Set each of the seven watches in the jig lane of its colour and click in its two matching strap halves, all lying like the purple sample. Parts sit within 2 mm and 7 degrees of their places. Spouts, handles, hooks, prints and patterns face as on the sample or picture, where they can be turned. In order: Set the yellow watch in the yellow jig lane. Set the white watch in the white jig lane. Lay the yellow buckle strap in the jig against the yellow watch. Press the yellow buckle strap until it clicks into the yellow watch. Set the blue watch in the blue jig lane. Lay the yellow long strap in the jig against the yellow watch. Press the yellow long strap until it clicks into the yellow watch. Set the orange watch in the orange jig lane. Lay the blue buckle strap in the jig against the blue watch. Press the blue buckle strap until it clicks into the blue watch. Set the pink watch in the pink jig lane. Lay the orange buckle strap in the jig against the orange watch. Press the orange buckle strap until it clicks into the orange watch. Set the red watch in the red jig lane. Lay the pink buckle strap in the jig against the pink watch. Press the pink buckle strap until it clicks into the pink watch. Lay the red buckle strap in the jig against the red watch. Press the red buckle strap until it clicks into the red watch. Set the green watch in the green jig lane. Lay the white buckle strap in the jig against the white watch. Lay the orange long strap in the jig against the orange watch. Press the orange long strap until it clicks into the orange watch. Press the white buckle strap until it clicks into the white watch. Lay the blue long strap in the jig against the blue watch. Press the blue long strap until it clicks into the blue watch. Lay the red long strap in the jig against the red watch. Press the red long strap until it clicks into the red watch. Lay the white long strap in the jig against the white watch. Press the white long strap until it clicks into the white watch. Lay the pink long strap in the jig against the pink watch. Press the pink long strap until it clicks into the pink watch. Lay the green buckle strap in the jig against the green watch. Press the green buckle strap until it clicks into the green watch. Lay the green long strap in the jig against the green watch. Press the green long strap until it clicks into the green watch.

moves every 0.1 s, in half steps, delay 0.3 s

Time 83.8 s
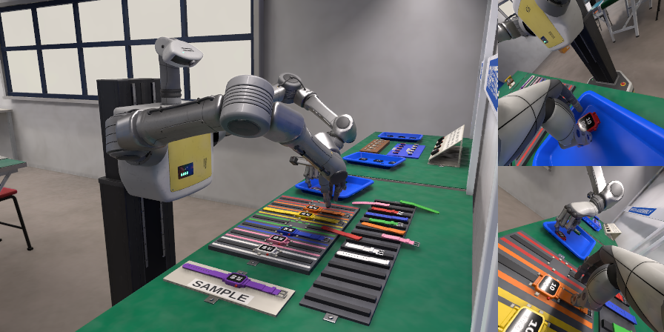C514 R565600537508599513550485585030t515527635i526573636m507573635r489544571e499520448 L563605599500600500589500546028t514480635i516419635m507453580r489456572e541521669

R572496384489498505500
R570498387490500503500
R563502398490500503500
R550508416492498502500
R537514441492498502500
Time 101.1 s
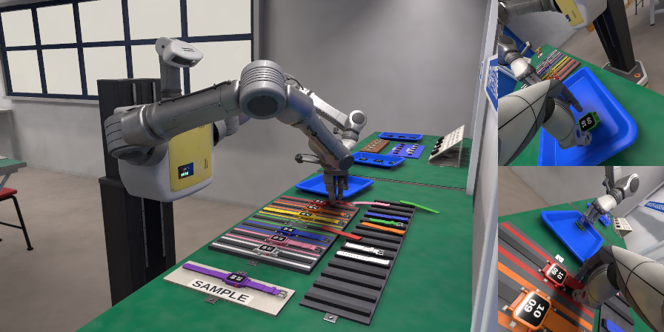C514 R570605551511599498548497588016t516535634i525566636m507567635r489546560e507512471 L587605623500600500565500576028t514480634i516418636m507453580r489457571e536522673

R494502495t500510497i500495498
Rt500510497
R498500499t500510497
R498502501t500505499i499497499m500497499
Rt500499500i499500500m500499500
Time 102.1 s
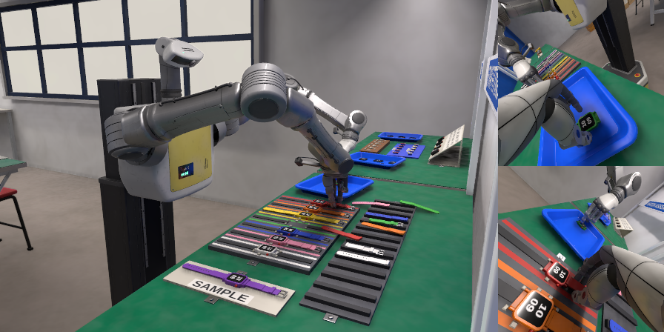C514 R570607551511599498548497588019t516533634i526567635m507567635r489546560e508514471 L587605623500600500565500576028t514480634i516418636m507453580r489457571e536522673

R495474518515500502500r500498505
R495482525521498502500r500499506
R495496525524498503500t500499500r500499506
R494506521520500502500r500499506 L495502497
R491510513511500501500r500499505 L494508495
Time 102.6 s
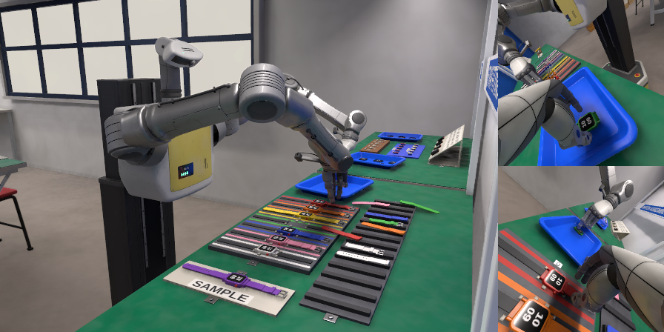C514 R570603553510599504548492588028t515529634i526572635m507573635r489545563e507514468 L587605623500600500565500576028t514480634i516418636m507453580r489457571e536522673

R490514509 L494512495
R491520505 L495514497
R492524502 L496514499t501494500i500504500
R492532502 L498510499t501492500i500506500
R492536502t500499501 L500506500
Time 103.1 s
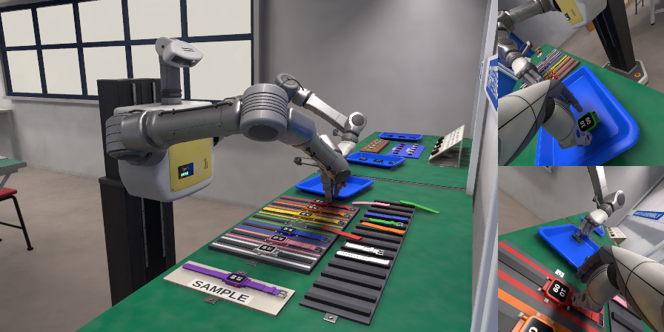C514 R569605558509598515547483586029t515528634i526573635m507573635r489544571e508524463 L587607622500600500565500576028t514480634i516418636m507453580r489457571e537522673

Rt499497502 Lt501495500i500506500
R493526506502500501500 Lt500498499i500503499
R495512506t499495503 Lt500494498i501507498m500500499r500500499
R497500505t499494503 Lt501489497i502511497m500500496r500500497
R496490501 Lt501488498i502512498
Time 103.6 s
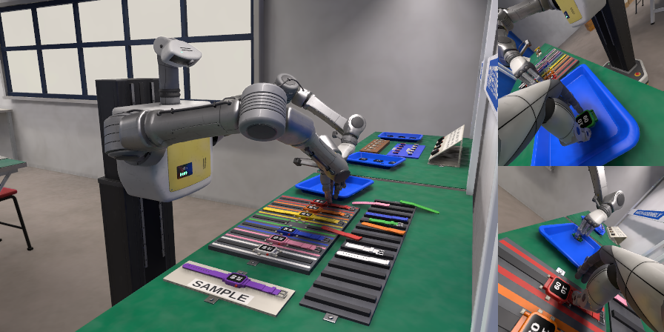C514 R568605557509599514547484586025t516532632i526573635m507573635r489544571e508524464 L586609622500600500565500576019t515473635i516423636m507453580r489457571e538523672

R496482493t499496501 L498490499t500489498m500500496r500500497
R496476478 L495476497t501489498m500500497r500500497
R497476455500500500500t500501499 L493460492t501489498m500500497r500500497
R497482426496500501500t501502499 L488448481500498500500t501489498m500500497r500500497
R499488398495500504500 L477452459t501489498m500500497r500499497
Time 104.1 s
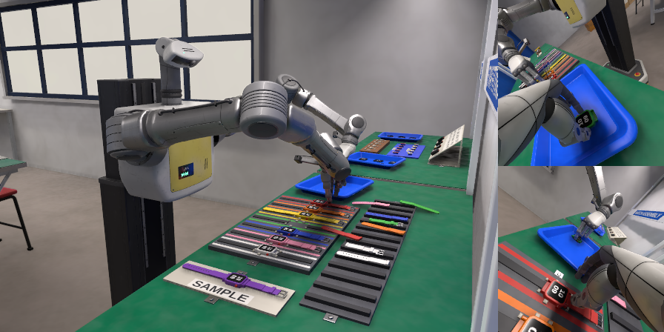C514 R569603557508599515547483586031t514526636i526573635m507573635r489544571e508523464 L587609622500600500565500576018t515473634i517424635m507453575r489456568e537523673

R498494375493500504500t500501499e461514424 L466468435500496500500t501488497m500500497r500499497
R498498361493500504500 L457484411500496500500
R499498356493500504500 L447492395500494500500t501488497m500499498r500499498
R499500356491500505500 L442498384500494500500
R499498358491500505500 L439498380498494501500
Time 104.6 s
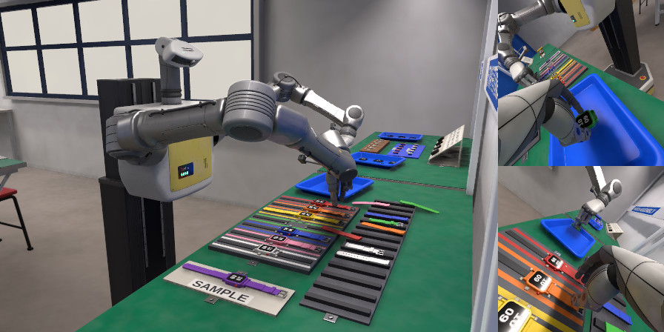C514 R568600533506599511548487587029t515528634i526573635m507573635r489544571e500522449 L582599612500600500563500578018t515473634i517424635m507453570r489455563e535520674

R498498361491500505500 L439498380498494501500t501489498m500499499r500499499e540492459
R500498360491500505500 L439498380498494501500e546492451
R499502371493500504500 L439498379498494501500e550492443
R498506394493502504500 L439500380498494501500e553492434
R498512425 L441498380498494499500
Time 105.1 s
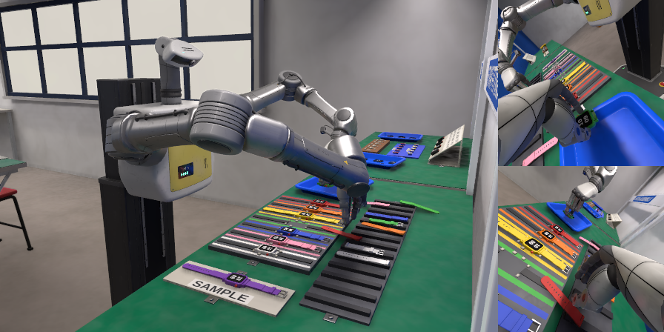C514 R568600496503600504548495588029t515528634i526573635m507573635r489544571e487525432 L568599582500600501559499581019t515473634i517424635m507452568r489454561e541519668

R499518456496500501500 L439498380498492499500
R498516478 L439498379498492501500
L439498379498494501500
R498500499498500501500 L439498379498494501500
R498498501 L442498382498494499500e537476372
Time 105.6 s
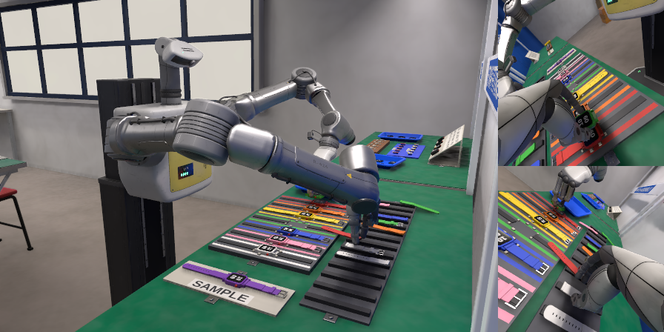C514 R568603475500600501549499587029t515528634i526573635m507573635r489544571e480529425 L553599552500600501554499584019t515473634i517424635m507451568r489454560e554516650

L447504393498494499500e527478375
L453514407e519488390
L465522433498496501500
L479524458
L489520478
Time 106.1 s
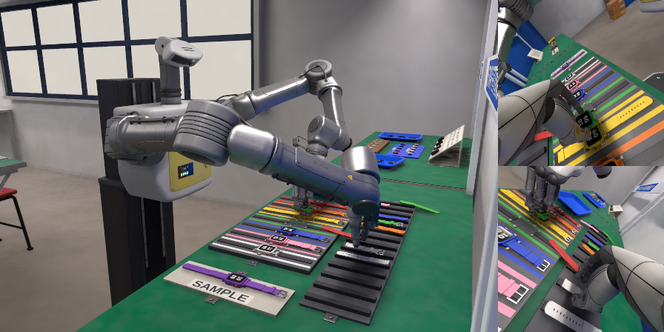C514 R568604474500600500549500587029t515528634i526573635m507573635r489544571e481529426 L539599522500600501550499587019t515473634i517424635m507451568r489454560e564509620

hold
hold
L498498501498500499500
hold
hold
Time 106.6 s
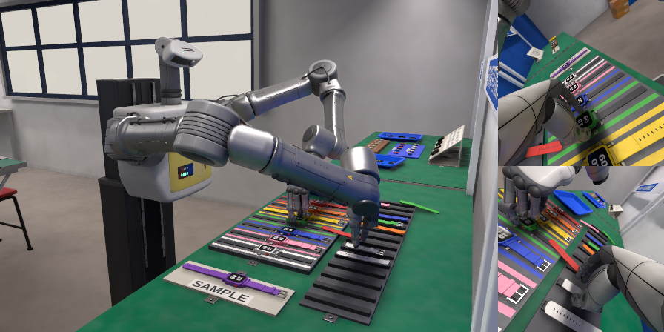C514 R568604474500600500549500587029t515528634i526573635m507573635r489544571e481529426 L535604514500600501549499587019t515473634i517424635m507451568r489454560e566510606

R498506501 L501502502498496492500
R498512501 L501506502496494487500
R496516501 L498508501
R498516501t500501500i500499500m500498500 L496506499501500496500
R499514502t501504500i500495500m500495500 L498504501
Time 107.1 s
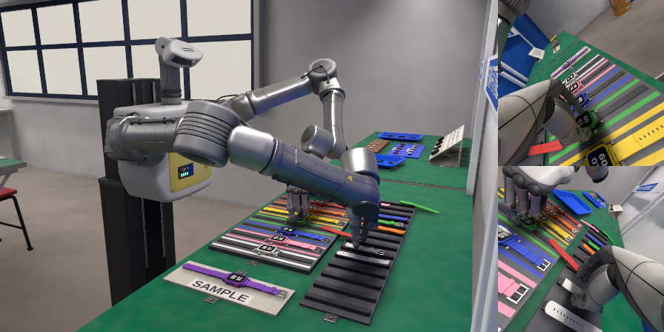C514 R568605474500600500549500587029t515528634i526573635m507573635r489544571e481529426 L535604514503600499547500588019t515473634i517424635m507451568r489454560e566509606

R499508502t501507500i500492500m500495500
Rt501509500i500495500m500495500 L499502502504500505500
R498500501t500503500i500495500m500495500 L498502501505500509500t502491498i501508498
Rt500499500i500499500m500499500 L498502501505500509500t501497499i500503499
Rt500504499i499497499m499498499r500500499 Lt500501500i500499500
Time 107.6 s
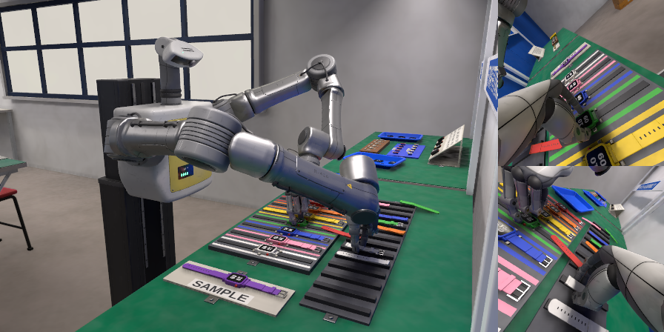C514 R568608474500600500549500587019t516533634i526567635m507568635r489544571e481532425 L535606514506600499547498588019t515473634i517424635m507451568r489454560e564505603

Rt501510497i499496498m499497498r500500497
Rt501511497m500496498 Lt500501500i500499500
Rt501511497i499494499m500495498r500500497 L498498501i500499500
Rt501510497r500500497 Lt499503500i500497500
Rt500510497r500500497 Lt499506500i500495500m500501503r500501503
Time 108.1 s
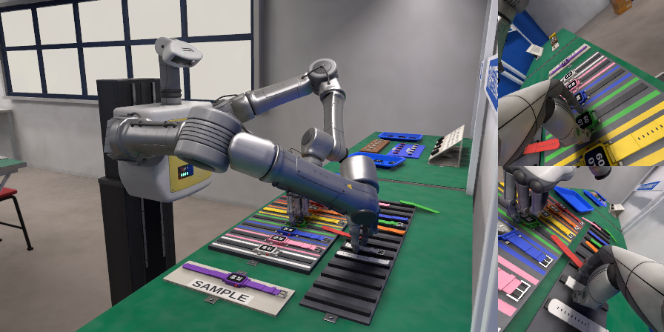C514 R568608474500600500549500587016t516534634i526566635m506567635r489544569e481532425 L535607514501600502547498588021t514475634i517423635m507451568r489454560e566509604

Rt500510497i499494498r500501497 Lt499505500i500497500m500501506r500502506
Rt500510497r500501497 Lm500500506r500503507
Rt500510497r500501497 Lm500500507r500501506
Rt500510497r500501497 Lm500501506r500500505
R496496501t500510497 Lr500500503
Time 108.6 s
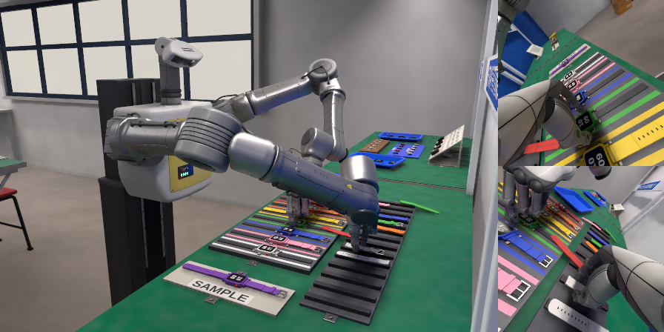C514 R568608474500600500549500587016t516534634i526565636m507566635r489545564e481532425 L535606514501600502547498588028t514480634i517418635m507452572r489456565e566509604

R494484500t500511497r500501498 L498496501m500500502
R487470498t500511497r500501499 L498490501r500500501
R469456493499500498500t500511497 L498480501m500500501
R443452486499500496500t500511497 L496472501
R412464478498500494500t500511497 L496472501498500501500
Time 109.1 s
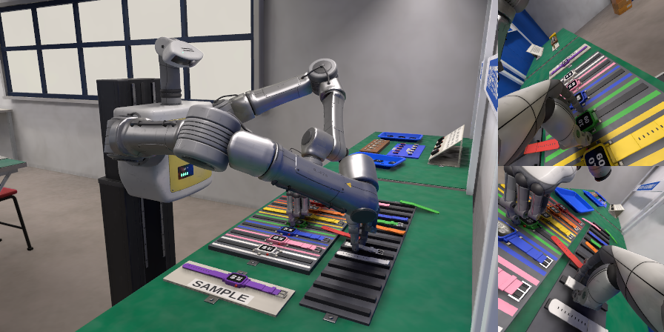C514 R568607474500600500549500587016t516534634i525565635m507566635r489546560e481531425 L535606514501600502547498588028t513480634i517419635m507453579r489457571e566509604

R387480471496500495500t500510497 L496474501498502501500
R373494467496500495500t500510497 L498478501498504501500
R371500468496500495500t500511497 L499480498
R385512472499500496500t500511497 L498490501499502502500
R403524477498500499500t500510497 L498496501
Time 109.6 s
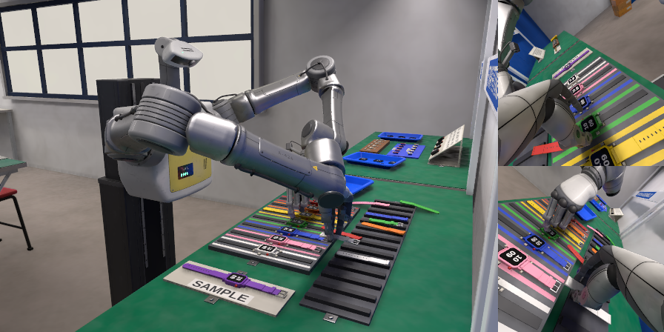C514 R548598469505600497549500587016t516534634i525565635m507566635r489547560e464522417 L535600514501600501548499588028t513480634i517419635m507453580r489456571e565506607

R435530484498500499500t499510497
R462528491t499510497
R482516497t499510497
Rt499511497
R499500502t499511497
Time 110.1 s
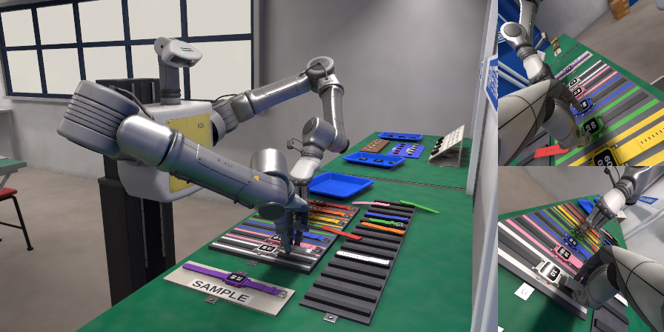C514 R524603463509599495549500587016t516534634i525565635m507566635r489547560e440520408 L535598514500600500549500587028t513480634i517419635m507453580r489456571e565507608

Rt499510497
Rt499510497
Rt499510497
Rt499510497 L499500502
Rt499510497 L499500504
R499498504t499510497 L499500504
Rt499510497m500496499
R499498502t499510497
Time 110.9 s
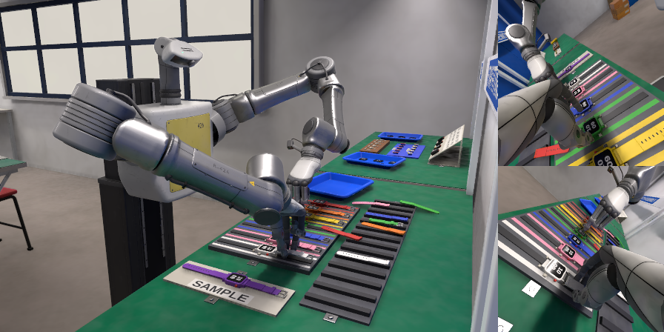C514 R523605462508600495549500587016t516534634i525565635m507566635r489547560e438521408 L535598514500600500549500587028t513480634i517419635m507453580r489456571e565507608

Rt499510497
Rt499510497 Li500498501m500500501
Rt498510497 Lt499507501i501491502m499499512
Rt498510497 Lt497517501i504482502m498485537
Rt498510497 Lt496525499i507475499m499461549
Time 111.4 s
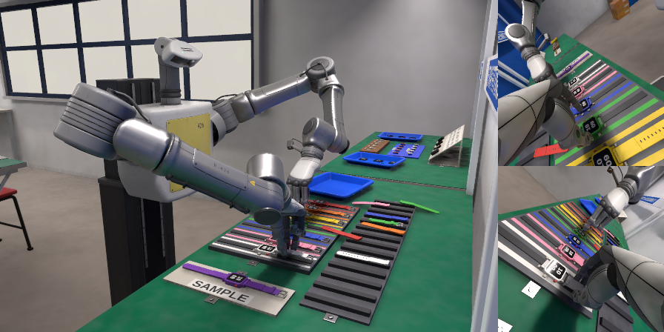C514 R523605463508600495549500587016t516534634i525565635m507566635r489547560e438521408 L535599514500600500549500587028t513480634i517419635m507453580r489456571e565507609

Rt498510497 Lt497522498i506482498m501439539
Rt498510497 Lt498514498i505488498m502456519
Rt498510497 Lm501473503
Rt498510497 Lm500489499
Rt498510497
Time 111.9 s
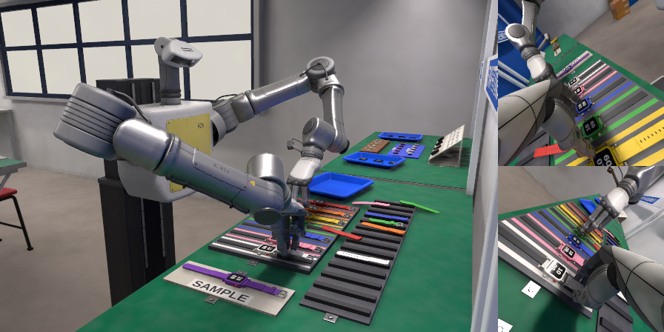C514 R523605463508600495549500587016t516534634i525565635m507566635r489547560e438521408 L535598514500600500549500587084t510504634i523393636m505416632r489456571e565507609

Rt498510497 L502498501500504500500t500497501i500502500m500504500
Rt498510497 L508498500500512500500t501493501i500505500m500510500
Rt498510497 L518500497500528500500t501490501i500507500m500512500
Rt498510497 L530500495500546500500t502490500i501505499m500511500
Rt498510497 L543500491500566500500t502491500i501503498m500510500
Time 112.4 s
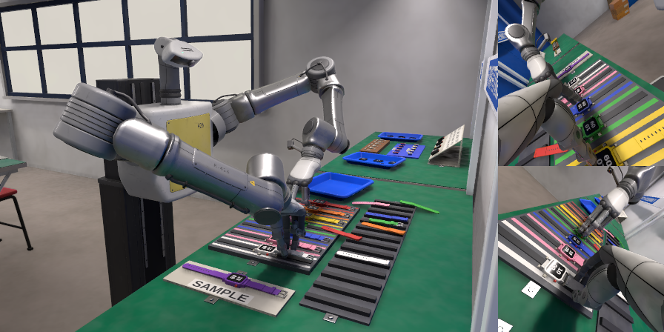C514 R523605463508600495549500587016t516534634i525565635m507566635r489547560e438521408 L535598514500600500550500587104t509510633i525390636m507389635r489456571e565508609

Rt498510497 L555500490500582500500t501491500i500504499m500511500
Rt498510497 L561500486500590500500t502491500i500507500m500511500
Rt498510497 L562498485500594500500t502490500i500509500m500511500
Rt498510497 L562498485501596498500t502491500i500510500m500511500
Rt498510497 L564498485501596498500t502491500i500510500m500511500
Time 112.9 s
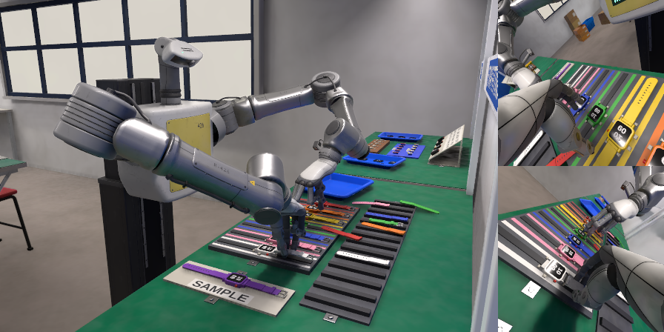C514 R523605463508600495549500587016t516534634i525565635m507566635r489547560e438521408 L544599512500600500584500555074t511494634i526401636m507408635r489456571e570521604

Rt498510497 L564498485501596498500t502491500i500510500m500505500
Rt497510497 L564498485501596498500t502491500i500511500m500505500
Rt497510497 L563498487503596495500t501492500i500511500e463498390
Rt497510497 L563498487503596495500t501497500i500506500
Rt497510497 L563496487501598496500e457486406
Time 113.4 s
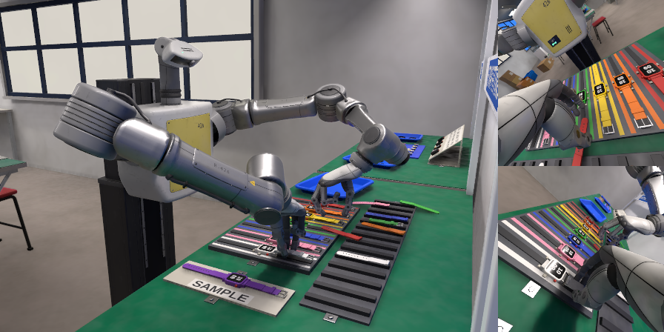C514 R523605463508600495549500587016t516534634i525565635m507566635r489547560e438521408 L561599508499600499596501473044t514480634i526416636m507424635r489456571e569530579

Rt497510497 L565498487501596496500t500496499i500503499m500503499r500500499e456478423
Rt497510497 L567496486500596494500t500499500i500501500m501500500r500501500e461474441
Rt497510497 L566496489500598494500t500499500i500502500m500501500e471472461
Rt497510497 L566496489501598496500i500499500m500499500
Rt497510497 L566496489501596496500m500499500
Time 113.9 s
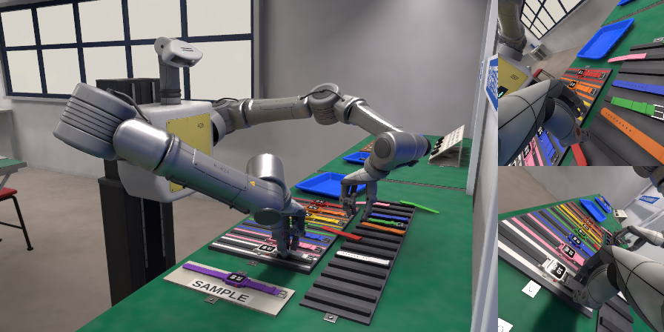C514 R523605462508600495549500587016t516534634i525565635m507566635r489547560e438521408 L578599504498600499543500410030t515473634i526426636m507427635r489456571e559527556

Rt497510497 L561502488499588496500r500499500
Rt497510497 L552510491499574496500
Rt497510497 L538518495499554496500i500501500
Rt497510497 L524522497499534496500
Rt497510497 L513518500499518496500
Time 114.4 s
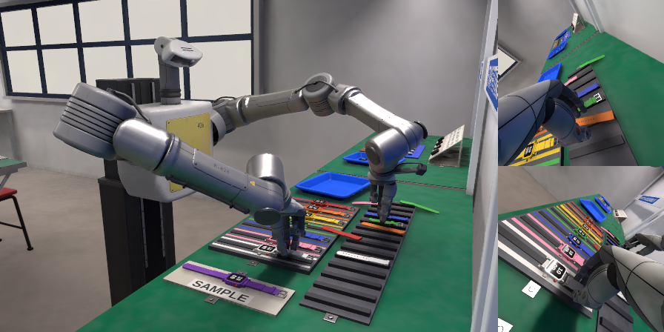C514 R523605463508600495549500587016t516534634i525565635m507566635r489547560e438521408 L594599501498600500462500408029t515472634i526426635m507427635r489457571e556520552

Rt497510497 L504508501499508496500
Rt497510497m500495498
Rt497510497 L499496502
Rt497510497
Rt497510497 L499502504
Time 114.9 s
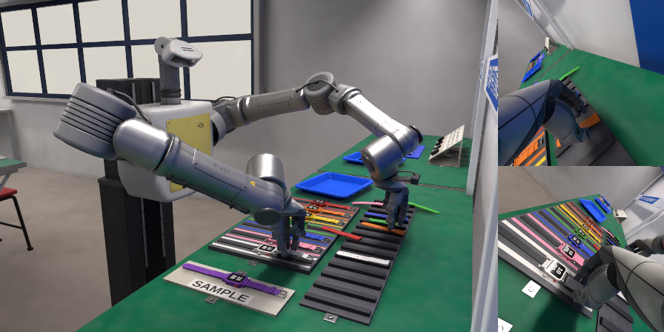C514 R523605462508600495549500587016t516534634i525565635m507566635r489547560e438521408 L600604499500600501437500422029t515472634i526427635m507427635r489456571e557520554

Rt496510497 L499508504498500501500
Rt496510497 L499514504
Rt496510497 L501516502
Rt496510497 L499514502t500497500i500503500m500503500
Rt496510497 L499510502t501494500i500505500m500507500
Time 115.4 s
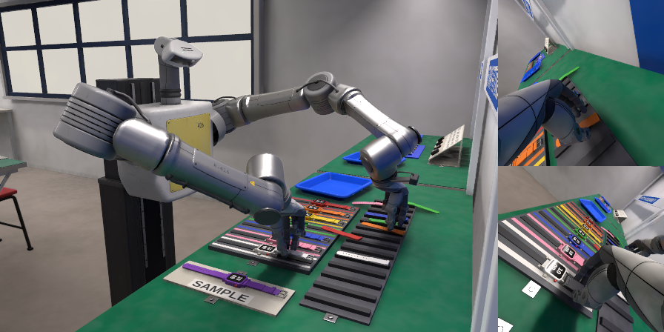C514 R523605462508600495549500587016t516534634i525565635m507566635r489547560e438521408 L600605500500600500437500422029t515472634i526427635m507427635r489456571e557520555

Rt496510497 L499506502t501491500i500505500m500505500
Rt496510497 L499502502t501496500i500505500m500505500
Rt496510497 Lt500499500i500505500m500505500
Rt496510497 Lt500498499i500501499m500502499
Rt496510497 Lt501492498i499502499m500502499r500500498
